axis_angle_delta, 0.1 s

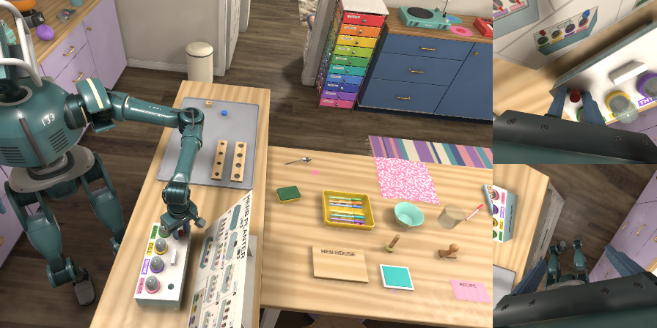R 383 -165 378, 0 0 -100, 0 -100 0, 110. L 492 294 94, -1 -2 -100, 18 -98 2, 31. Base. Camera 1083 87 1084, -55 42 -72, 54 84 7

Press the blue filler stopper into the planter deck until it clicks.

right position: 0.0 0.0 0.0
left position: 0.0 0.0 0.6
